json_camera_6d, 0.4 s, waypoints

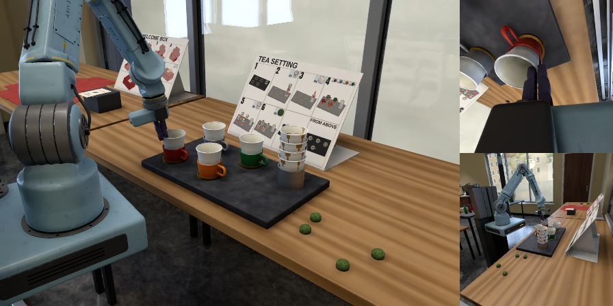R -191 -51 1145, 15 89 42, -88 32 -35, 3. Base. Camera 505, -1 -91 -41
{"arm": {"position": [-0.191, -0.051, 1.145], "rotation": [0.451, 0.317, -0.835, -0.879, 0.319, -0.354], "gripper": 0.003}, "base": [0.000, 0.000, 0.000]}

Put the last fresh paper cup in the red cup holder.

{"arm": {"position": [-0.191, -0.051, 1.145], "rotation": [0.451, 0.317, -0.834, -0.879, 0.318, -0.354], "gripper": 0.018}, "base": [0.000, 0.000, 0.000]}
